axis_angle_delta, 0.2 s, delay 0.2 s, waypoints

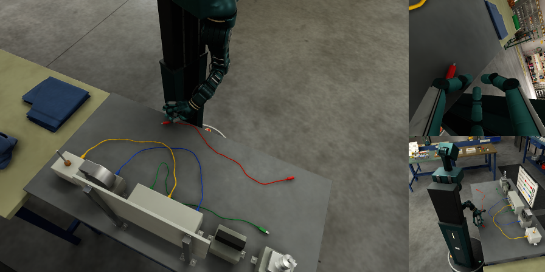R -6 -216 45, -75 -40 -53, -64 64 42, 20, tips 0 -19 153, 16 9 152, -16 9 152. Base. Camera 662 -664 1032, -37 41 -83, 69 72 5

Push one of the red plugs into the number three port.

position: 0.0 -0.1 0.1; rotation: 0.04 -0.09 -1.00 0.5; thumb: 0.0 -0.1 0.0; index: 0.0 0.0 0.0; middle: 0.0 0.0 0.0
base: 0.0 0.0 10.3
